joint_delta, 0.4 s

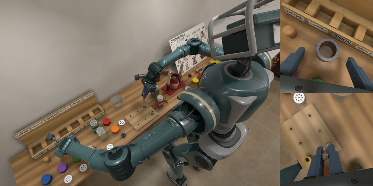R joints 83 -2 -93 87 -103 68 22, 404 168 133, 12 32 -94, 94 -35 -1, 11. L joints 99 87 -127 67 -70 28 -13, 450 695 88, 58 17 -79, 27 -96 -1, 84. Torso joints 409. Base. Camera -95 575 905, 52 -39 -76, -64 -77 -4

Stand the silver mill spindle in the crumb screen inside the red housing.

R513501512505511513501496 L500501500501499500500500 B500500500
